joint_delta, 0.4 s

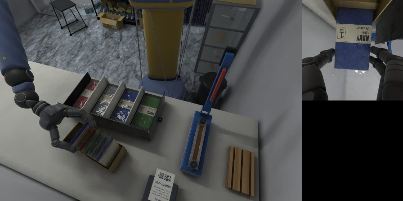R joints 81 57 -116 86 8 33 -17, 904 -276 183, 39 86 -33, -91 41 0, 93, tips 0 -60 177, 15 57 178, -15 54 178. Torso joints 831. Base. Camera 1087 40 756, -53 -9 -84, -9 100 -5

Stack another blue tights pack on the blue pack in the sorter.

R578538500568420468537485t500510500i500490500m500494500 T503 B500500500
